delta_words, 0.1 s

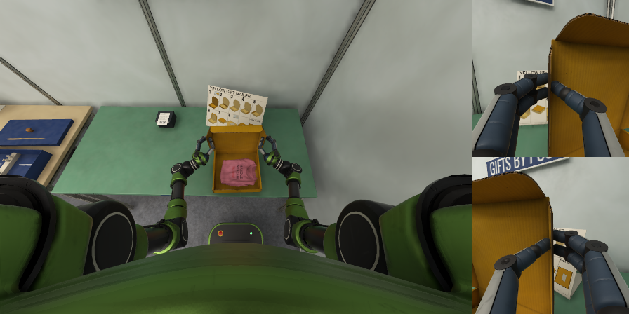R 156 721 498, -36 -28 89, 93 -10 34, 0, tips 0 -6 142, 12 9 145, -12 8 144. L -151 721 496, 35 -27 90, 94 10 -33, 0, tips 0 7 143, 12 -8 145, -12 -6 144. Base. Head 0 62. Camera 993, 0 88 47, 100 0 0

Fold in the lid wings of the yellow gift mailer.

R right 3 away 1 ccw 2 tipright 1t500513493i500486493m500489494 L left 3 away 2 cw 2t500486493i500516492m500512495 B500500500
